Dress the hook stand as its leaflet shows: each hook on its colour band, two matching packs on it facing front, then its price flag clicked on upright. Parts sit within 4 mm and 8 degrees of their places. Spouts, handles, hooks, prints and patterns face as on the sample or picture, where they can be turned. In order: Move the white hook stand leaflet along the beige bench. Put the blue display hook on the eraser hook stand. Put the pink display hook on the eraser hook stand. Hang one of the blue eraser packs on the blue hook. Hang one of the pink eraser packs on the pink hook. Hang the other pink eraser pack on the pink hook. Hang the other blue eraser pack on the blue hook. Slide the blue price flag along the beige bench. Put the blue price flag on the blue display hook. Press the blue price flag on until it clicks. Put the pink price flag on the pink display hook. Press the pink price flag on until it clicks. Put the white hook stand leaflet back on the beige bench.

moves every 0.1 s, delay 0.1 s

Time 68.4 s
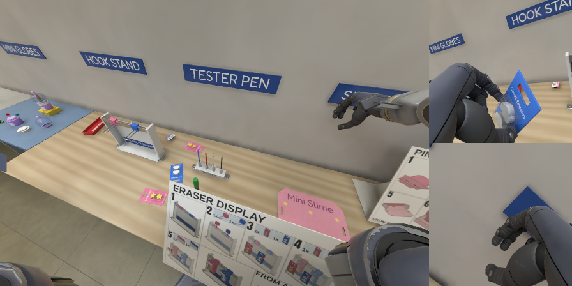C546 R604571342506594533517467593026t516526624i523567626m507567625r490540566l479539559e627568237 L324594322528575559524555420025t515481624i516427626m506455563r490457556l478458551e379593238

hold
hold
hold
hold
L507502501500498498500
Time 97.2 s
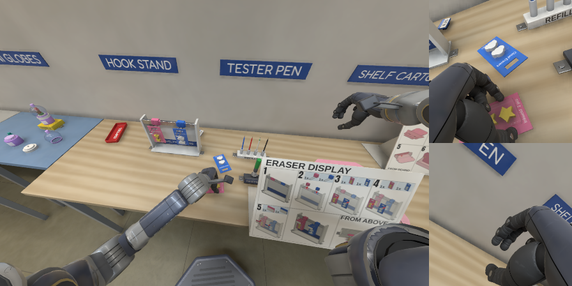C546 R604572341505594533517467593026t516526624i523567626m507567625r490540566l479539559e626568237 L505648328530595500502500400026t515483625i516427625m507457571r490460564l479461558e428631263

L499494499501501501500m500500497r500500497
L497488498502503502500m500500497r500500497l500500498
L492481496503506504500m500500497r500500497l500500498
L485474494504508506500
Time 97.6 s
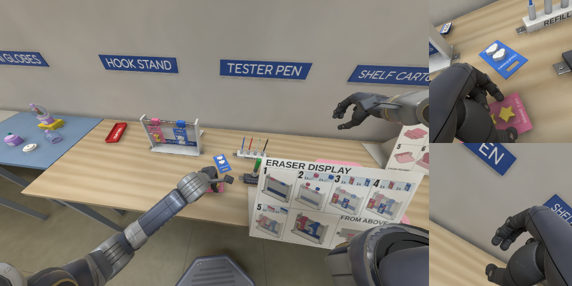C546 R604572341505594533517467593026t516526624i523567626m507567625r490540566l479539559e626568237 L503643328527596502497503400026t515483624i516427625m507457567r490460560l479460554e427630265

L476470491506510507500m500500497r500499497l500499498e483492505
L467469489507512509500
L463471488508514510500
L462474489508514509500m500499498r499499499l500499499
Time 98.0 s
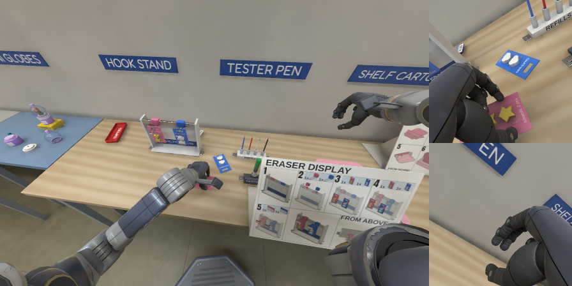C546 R604571341505594533517467593026t516526624i523567626m507567625r490540566l479539559e626568237 L492631324517598507482510402026t515483624i516427625m507456565r490460558l479460552e421628266

L462478491508514509500e472491484
L463481492508514509500e470489481
L465483493509514508500m500499499r500499499l500499499e472490477
L466485495509514508500e475491473
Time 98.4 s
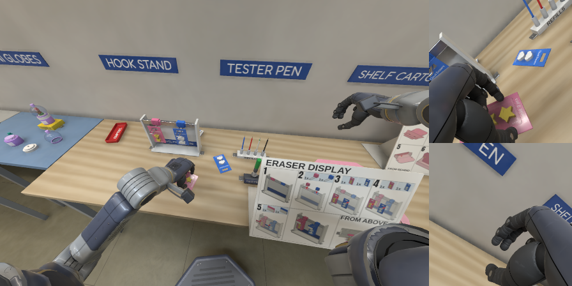C546 R604572341505594533517467593026t516526624i523567626m507567625r490540566l479539559e627568237 L473621321506598520457520412027t515483624i516427625m507455563r490459557l478458552e406623255

L467487497510513508500e478490470
L469489498510513507500
L471492499510513507500
L472493502511513508500
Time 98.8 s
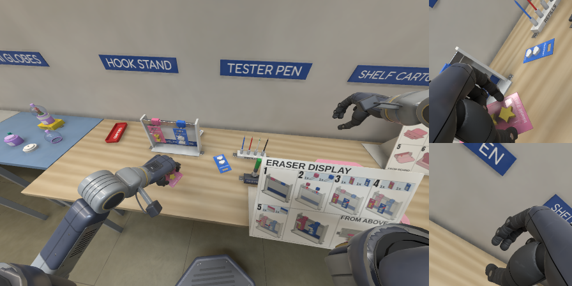C546 R604571342505594533517467593026t516526624i523567626m507567625r490540566l479539559e627568237 L461617321501595532440526424027t515483624i516427625m507455562r490458556l478458551e399620245

L474495504512512508500
L476497504512512507500
L477498506512512507500
L479499507512512507500
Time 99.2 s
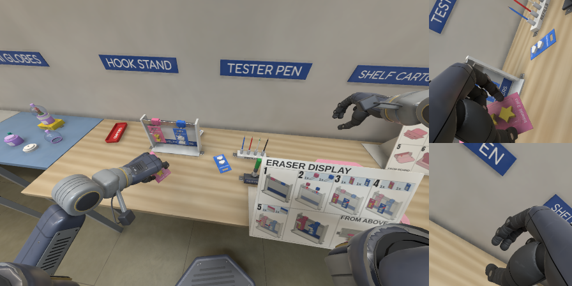C546 R604571342505594533517467593026t516526624i523567626m507567625r490540566l479539559e627568237 L449614325498586551423531444027t515483624i516427625m507455562r490458556l478458551e394615229

L480501509512512507500
L481502510513511507500
L483503511514511507500
L485504512514511508500
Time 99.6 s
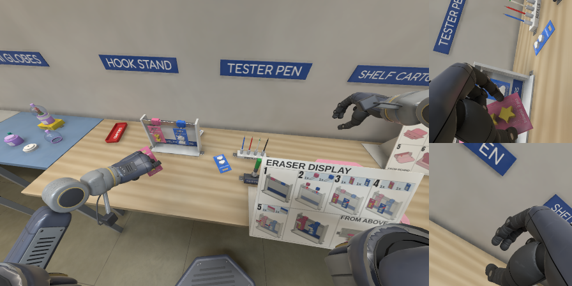C546 R604571342505594533517467593026t516526624i523567626m507567625r490540566l479539559e627568237 L442615329500576565413531462027t515483624i516427625m507455562r490458556l478458551e393614224

L486506514514510508500
L487506515514510508500
L488507517514510508500
L489508518514509508500
